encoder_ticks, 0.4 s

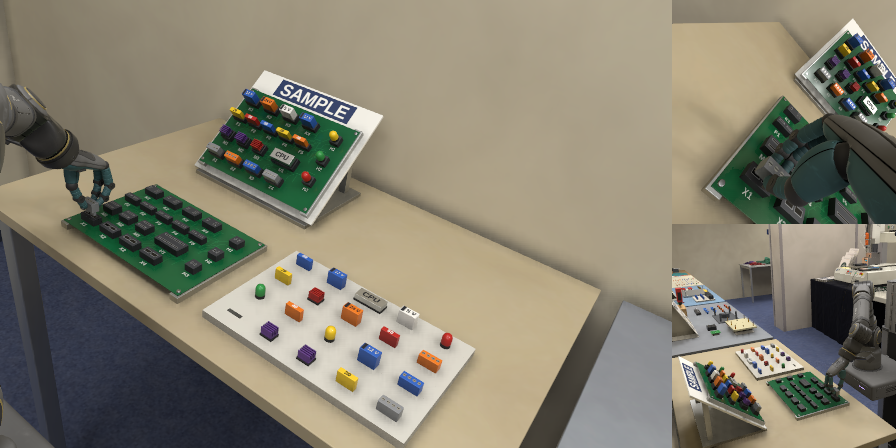R joints -30 19 20 96 -46 50 75, 446 310 40, 0 0 -100, 100 -3 0, 9, tips 13 28 104, 20 49 105, 5 49 105. Torso joints 428. Base. Camera -52 -471 581, 74 43 -52, 57 -81 14
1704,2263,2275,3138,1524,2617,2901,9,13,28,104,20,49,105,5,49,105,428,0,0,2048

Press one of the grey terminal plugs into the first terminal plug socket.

1716,2242,2271,3187,1511,2543,2914,0,15,45,98,18,41,101,5,42,101,428,0,0,2048
